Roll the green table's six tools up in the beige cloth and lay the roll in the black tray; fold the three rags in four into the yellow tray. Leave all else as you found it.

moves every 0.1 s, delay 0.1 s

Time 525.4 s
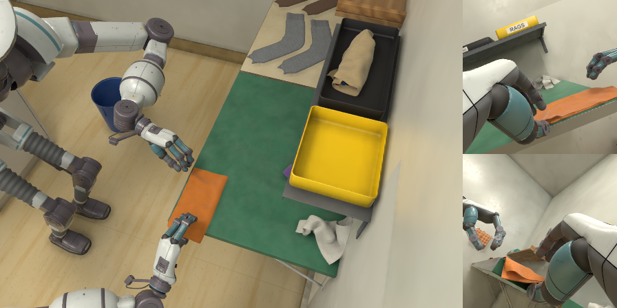C556 R464775370547531583515405527054t521521653i530595655m506596654e333754300 L456770421550574455428564525020t521462653i530422655m506422654e423755568

R499496499t501502500i500498500m500498500
R500496499t500505499i500497499
R500497499t500502500i500499500m500499500
Rt500501500m500499500
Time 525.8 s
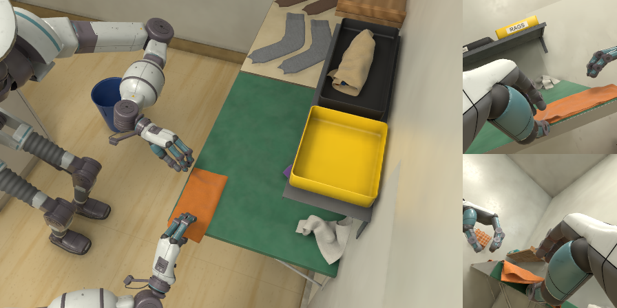C556 R464774369547531583515405527050t522523653i530592655m506594654e333753299 L456770421550574455428564525020t521462653i530422655m506422654e423755568

Ri500501500
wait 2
Rt500503500i500496500m500497500
Rt500505500i500495500m500495500
Ri500495500m500495500
Rt500505500i500495500m500495500
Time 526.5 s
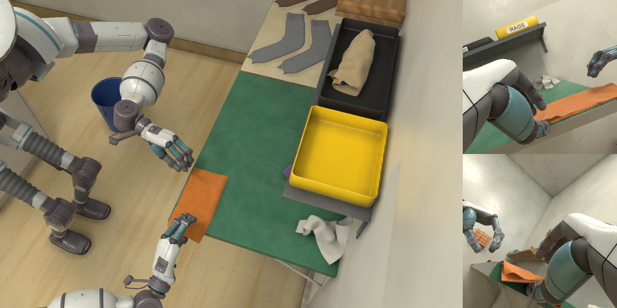C556 R464774369547531583515405527043t522526653i530589655m506589654e332753299 L456770421550574455428564526020t521462653i530422655m506422654e423755568

Rt500505500i500495500m500495500
Rt500505500i500495500m500495500
Rt500506500i500495500m500495500
Rt500506500i500495500m500495500
